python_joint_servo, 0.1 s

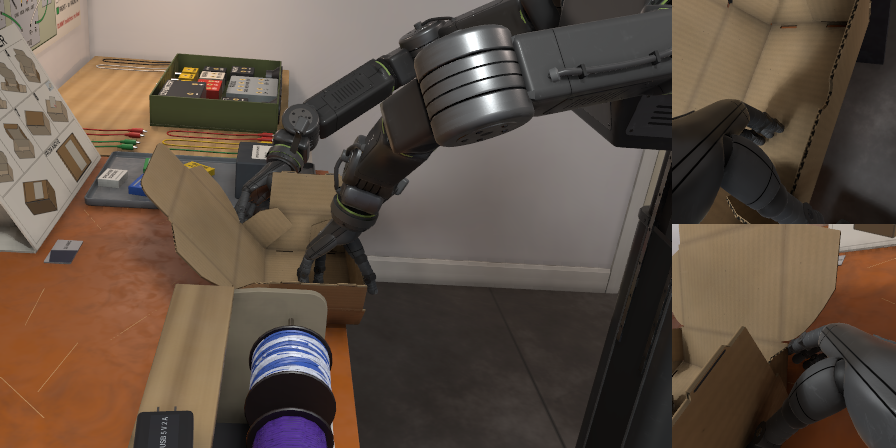R joints 51 43 -81 72 128 -30 2, 542 -123 46, -28 78 -56, 96 17 -24, 81, tips 12 -14 101, 19 90 104, 4 90 106, -11 90 102, -24 88 86. L joints 85 24 -124 102 56 -47 65, 431 54 32, -29 19 -94, -80 49 34, 81, tips 13 7 103, 18 -88 105, 3 -92 105, -11 -91 102, -24 -87 86. Torso joints 743. Base. Camera 535 980 563, -8 -90 -42, -99 5 9
right.servo_j([0.889, 0.749, -1.407, 1.259, 2.226, -0.519, 0.037])
right.gripper.move(0.081)
right.move_thumb(0.012, -0.014, 0.101)
right.move_index(0.019, 0.090, 0.104)
right.move_middle(0.004, 0.090, 0.106)
right.move_ring(-0.011, 0.090, 0.102)
right.move_little(-0.024, 0.088, 0.086)
left.servo_j([1.482, 0.417, -2.172, 1.786, 0.986, -0.827, 1.131])
left.gripper.move(0.081)
left.move_thumb(0.013, 0.007, 0.103)
left.move_index(0.018, -0.088, 0.105)
left.move_middle(0.003, -0.092, 0.105)
left.move_ring(-0.011, -0.091, 0.102)
left.move_little(-0.024, -0.087, 0.086)
torso.move(0.743)
base.move(0.000, 0.000, 0.000)

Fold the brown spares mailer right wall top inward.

right.servo_j([0.871, 0.800, -1.426, 1.358, 2.204, -0.464, 0.081])
right.move_thumb(0.014, -0.014, 0.101)
right.move_index(0.019, 0.089, 0.105)
right.move_little(-0.023, 0.087, 0.086)
left.servo_j([1.473, 0.401, -2.183, 1.752, 1.046, -0.811, 1.076])
left.move_thumb(0.011, 0.006, 0.104)
left.move_index(0.018, -0.089, 0.104)
left.move_middle(0.009, -0.102, 0.104)
left.move_little(-0.023, -0.087, 0.086)
